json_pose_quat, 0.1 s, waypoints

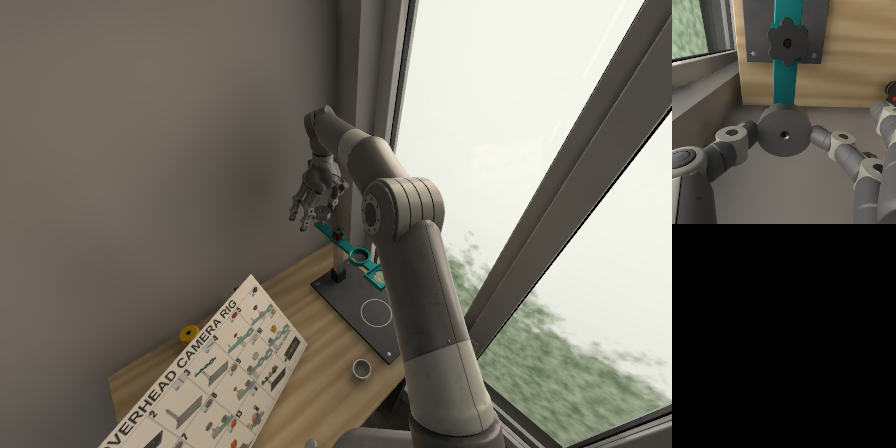R 729 255 288, 3 5 -100, -69 72 1, 49, tips 0 -37 176, 30 94 176, 0 36 178, -30 95 176. Base. Camera 25 163 831, 76 5 -65, 7 -100 0
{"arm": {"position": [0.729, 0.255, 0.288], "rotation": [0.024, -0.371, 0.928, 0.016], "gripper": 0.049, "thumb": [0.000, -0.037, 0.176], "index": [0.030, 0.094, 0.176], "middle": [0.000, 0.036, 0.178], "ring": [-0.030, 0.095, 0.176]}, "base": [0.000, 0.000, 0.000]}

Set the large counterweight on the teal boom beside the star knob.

{"arm": {"position": [0.729, 0.254, 0.284], "rotation": [0.026, -0.377, 0.926, 0.012], "gripper": 0.035, "thumb": [0.000, -0.013, 0.168], "middle": [0.000, -0.002, 0.164]}, "base": [0.000, 0.000, -0.001]}
